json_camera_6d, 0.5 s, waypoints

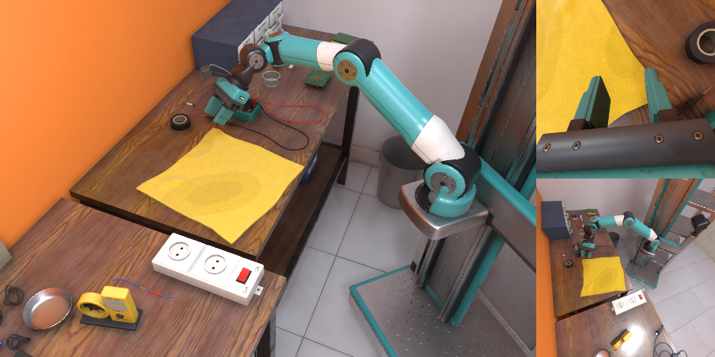R -147 -179 1314, -57 78 26, -56 -60 57, 42. Camera 1632, -1 -72 -70
{"arm": {"position": [-0.147, -0.179, 1.314], "rotation": [-0.603, -0.178, -0.778, -0.560, -0.601, 0.571], "gripper": 0.042}}

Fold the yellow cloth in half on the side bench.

{"arm": {"position": [-0.162, -0.143, 1.373], "rotation": [-0.630, -0.207, -0.749, -0.533, -0.586, 0.610], "gripper": 0.042}}
